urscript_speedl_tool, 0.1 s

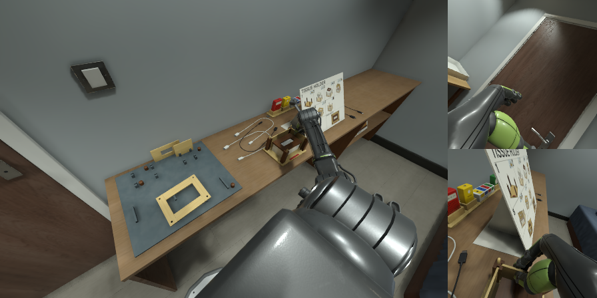R 390 538 659, -16 93 32, 89 -1 45, 0, tips 15 37 124, 24 51 126, 6 53 124, -11 43 56, -22 42 51. L -486 244 -182, -24 0 97, 92 33 23, 96, tips 15 12 123, 21 -106 124, 4 -106 125, -13 -107 122, -28 -104 102. Base. Head -40 45. Camera 632, 0 71 70, 100 0 0

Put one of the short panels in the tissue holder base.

speedl(in_tool([-0.005, 0.000, 0.009, 0.00, 0.00, 0.00]), a=5) # right
rq_move(255) # right
set_thumb([0.000, 0.000, 0.000]) # right
set_index([0.000, 0.000, 0.000]) # right
set_middle([0.000, 0.000, 0.000]) # right
set_ring([0.000, 0.000, 0.000]) # right
set_little([0.000, 0.000, 0.000]) # right
speedl(in_tool([0.000, 0.000, 0.000, 0.00, 0.00, 0.00]), a=5) # left
rq_move(0) # left
set_thumb([0.000, 0.000, 0.000]) # left
set_index([0.000, 0.000, 0.000]) # left
set_middle([0.000, 0.000, 0.000]) # left
set_ring([0.000, 0.000, 0.000]) # left
set_little([0.000, 0.000, 0.000]) # left
set_base([0.000, 0.000, 0.00])
set_head([0.00, 0.00])
